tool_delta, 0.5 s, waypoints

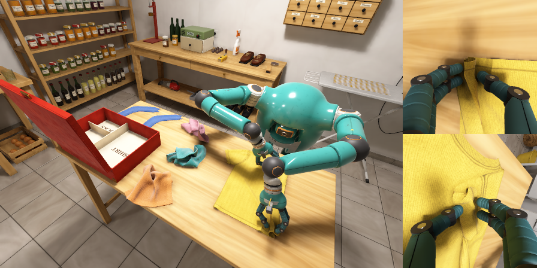R 371 677 620, 56 83 -4, 82 -56 -8, 21, tips 0 -19 145, 12 19 147, -12 19 147. L 295 687 327, 13 90 -41, -84 32 44, 23, tips 0 20 145, 12 -19 146, -12 -19 146. Base. Camera 714, 3 63 78, 100 -5 0

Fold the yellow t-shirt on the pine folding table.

R506442468568499500499i500500500m500501500 L500552482462482497499t500500500i500499500m500500500
